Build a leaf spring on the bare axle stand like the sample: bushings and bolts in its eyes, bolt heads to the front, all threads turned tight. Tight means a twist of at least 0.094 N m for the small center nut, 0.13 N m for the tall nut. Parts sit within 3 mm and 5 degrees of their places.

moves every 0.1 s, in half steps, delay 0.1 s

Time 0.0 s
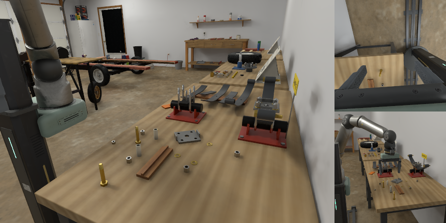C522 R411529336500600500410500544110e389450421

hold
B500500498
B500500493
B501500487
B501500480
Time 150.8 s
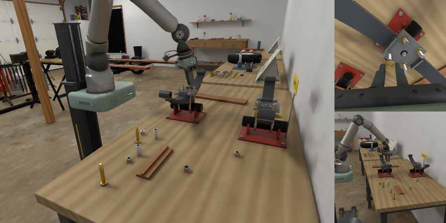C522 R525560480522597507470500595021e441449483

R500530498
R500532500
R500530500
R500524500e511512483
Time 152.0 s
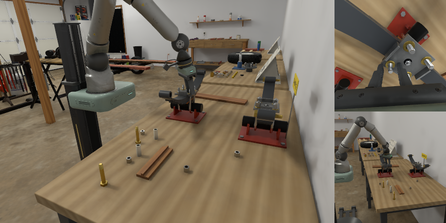C522 R525569479522597506470500595030e445452479

R500496500
R500478500
R498452498
R495420493500498502500
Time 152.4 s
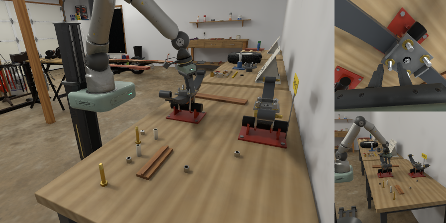C522 R525566479522597507470500595030e444451480

R489402482500496502500
R470414459498492502500
R451440434497488504500
R436472412497484506500
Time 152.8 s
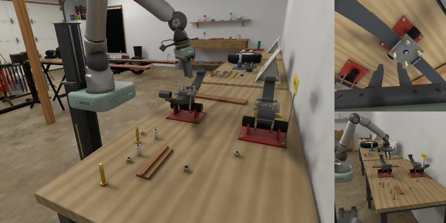C522 R519546471519598506464501593030e430444485

R428496398495480507500
R425508396493480507500
R423510395493480507500
R423510393495480507500
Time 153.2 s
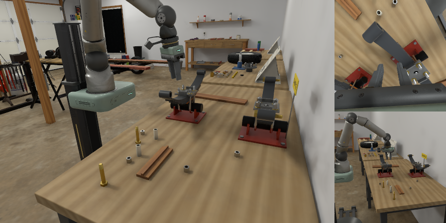C522 R502546448514599504451503587030e423445481

R423510393495480507500
R425512396495480507500e472518457
R425512396495482507500e473520453
R426520398495482507500e477524452
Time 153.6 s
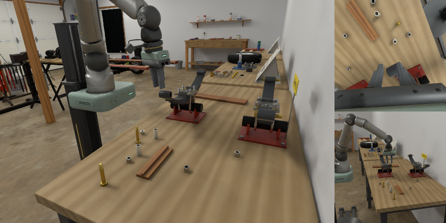C522 R488548428509600503439503579030e419447474

R430530402495482507500
R435542411497484508500
R441554420497484506500
R452568432497486506500
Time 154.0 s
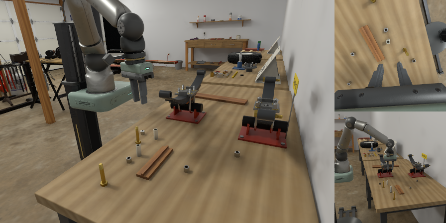C522 R471557405503600501428501570030e413455460

R460578443497490504500
R470586457497492504500
R476588468498494502500
R487590480498496502500
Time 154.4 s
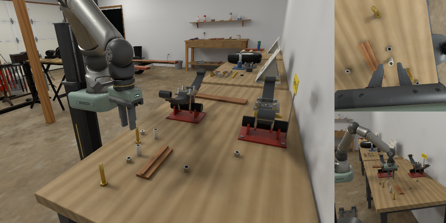C522 R464576395500600500424500565030e413466449

R492586489
R495570495
R496550497500500500500
R500526500
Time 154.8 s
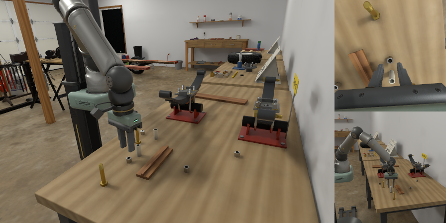C522 R462592393500600500423500564030e415474442

hold
hold
hold
hold
R500516500
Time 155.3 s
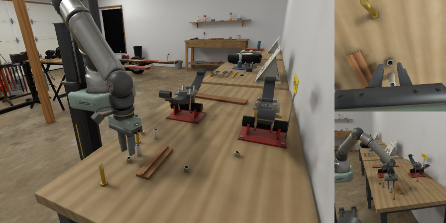C522 R462593393500600500423500564030e415474442

R500532498
R500536498
R500528500
R500516500
